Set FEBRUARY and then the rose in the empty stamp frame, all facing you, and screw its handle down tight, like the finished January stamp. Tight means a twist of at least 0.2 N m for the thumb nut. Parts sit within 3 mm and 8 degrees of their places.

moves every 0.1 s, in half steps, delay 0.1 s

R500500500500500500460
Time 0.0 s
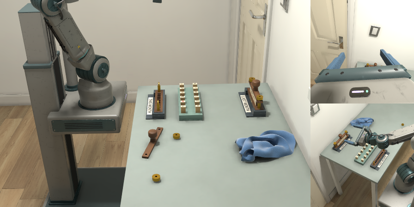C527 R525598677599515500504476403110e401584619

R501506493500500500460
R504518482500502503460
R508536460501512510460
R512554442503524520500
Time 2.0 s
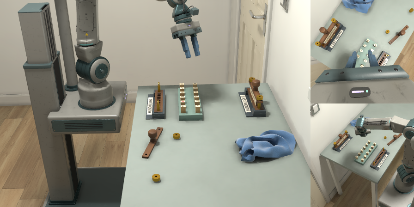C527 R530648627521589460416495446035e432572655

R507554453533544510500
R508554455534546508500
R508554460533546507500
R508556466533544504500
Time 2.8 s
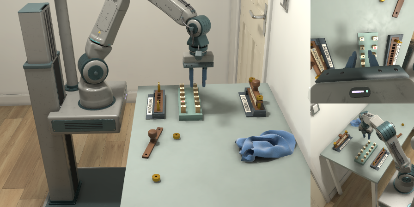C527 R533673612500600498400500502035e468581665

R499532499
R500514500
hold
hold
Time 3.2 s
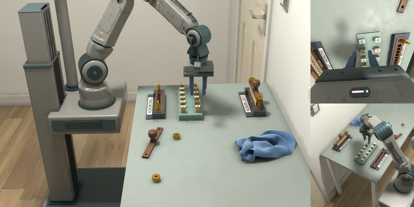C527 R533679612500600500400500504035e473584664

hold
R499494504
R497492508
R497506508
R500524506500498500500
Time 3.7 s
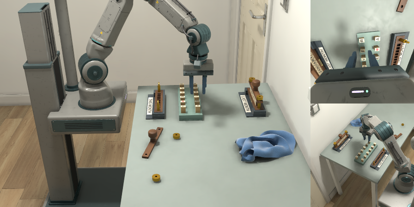C527 R533678613500600500400500504035e472583665

R500536503
R499534501
R499520499
R500508500
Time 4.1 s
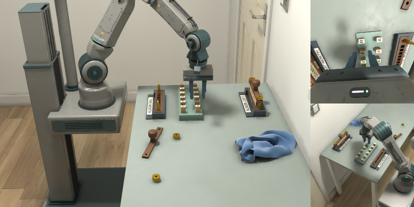C527 R533685613500600500400500503035e474584665

hold
hold
hold
R500510500
R499520501
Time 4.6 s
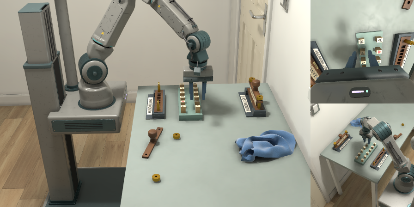C527 R533685613500600500400500503035e474585665

R499530501
R497530500e517510506
R500524500
R500514500
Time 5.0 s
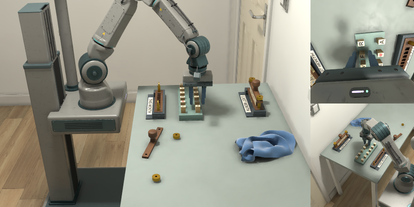C527 R533691614500600500400500503035e477586665

R500504500499500499500
hold
R500500500
R500500500500500500465
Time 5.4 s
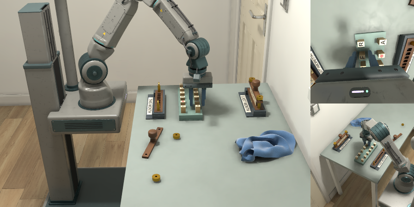C527 R533692614501600499400501503035e478587665

hold
R500500500
hold
hold
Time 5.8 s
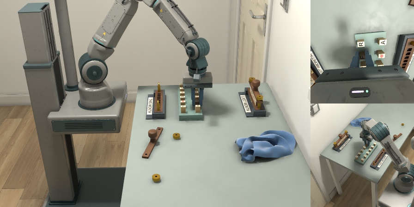C527 R533692614501600499400501503017e478587665

hold
R500484500
R499464501
R496440504
R490428507
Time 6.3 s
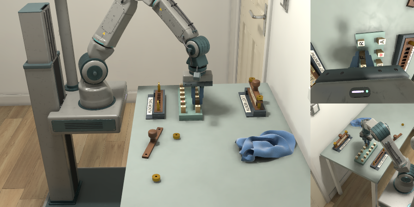C527 R533689614501600499400501503017e476586665

R479430516
R465446527
R446468543
R432482554
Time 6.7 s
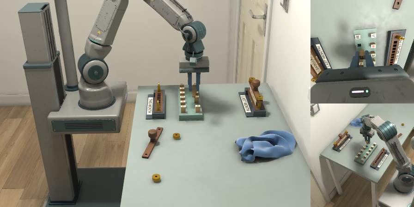C527 R528676617501600499400501504017e464580665

R420492564
R411496570
R408498570
R413498568
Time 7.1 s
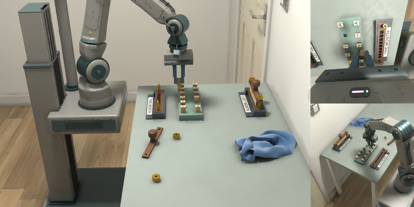C527 R513673629501600500400501504017e442573660

R427504557500500500500e405504426
R442512544
R462528530
R477542520
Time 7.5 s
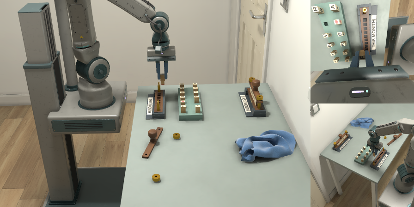C527 R499675641502600500400502504017e421573646

R492546511
R497540506
R500524500
R500510500
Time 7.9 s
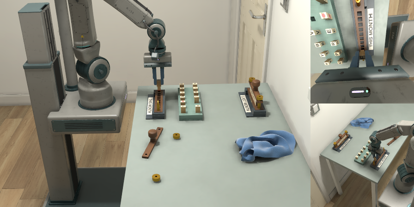C527 R496683644501600500400501504017e424572648

hold
hold
R500500500
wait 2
R500502500
R500506503
R500510506
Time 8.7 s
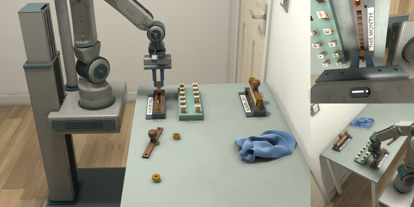C527 R496684644501600500400501504017e425572649

R500510503
R500510500501500501500
R500512500
R500514500
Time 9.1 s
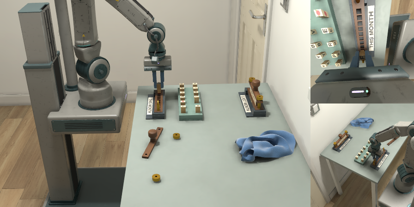C527 R496686645501600500400501504017e427572650

R499512501
R499512501
R500512500
R500512500
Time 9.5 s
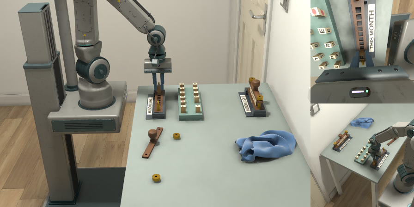C527 R495689645501600501400501504017e430572653

R500512500
R500510500
hold
hold
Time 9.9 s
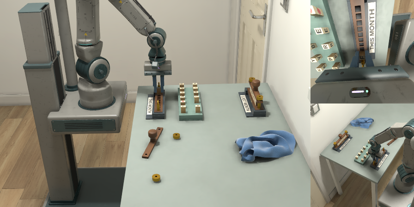C527 R496691645501600500400501504017e432572655

hold
R500500500500500500517
hold
hold
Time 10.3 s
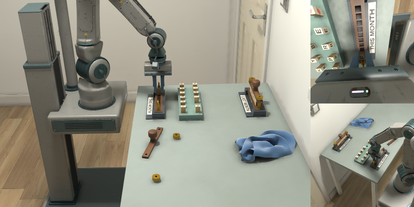C527 R496691645501600500400501504031e433572655

hold
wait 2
R500486500
R501470499
R504454496
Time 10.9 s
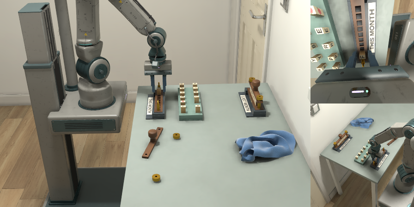C527 R496690645501600500400501504034e432572654

R508450491
R520460483
R534474472
R552490456499500501500
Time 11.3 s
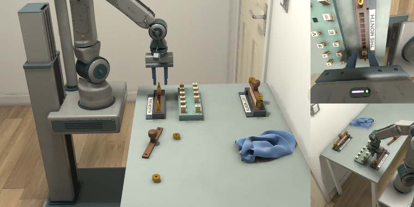C527 R498681643501600501400501504034e426572649

R566500445
R573504437
R573506437
R559508449
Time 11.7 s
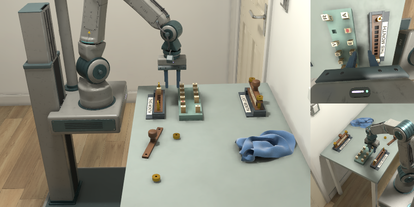C527 R511681631500600500400500504034e442573661

R542514463
R523518480e545516517
R510522490
R503516497
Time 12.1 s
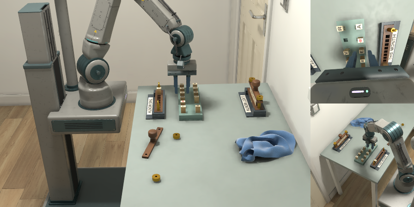C527 R519684624500600500400500504034e457577667

hold
hold
hold
hold
R500510500
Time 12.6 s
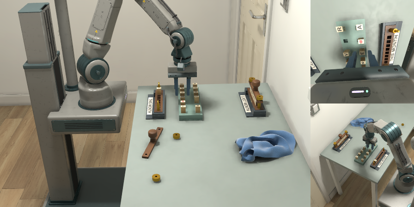C527 R519685624500600499400501504034e459578668

R500520500
R500530500
R501530499
R500522500
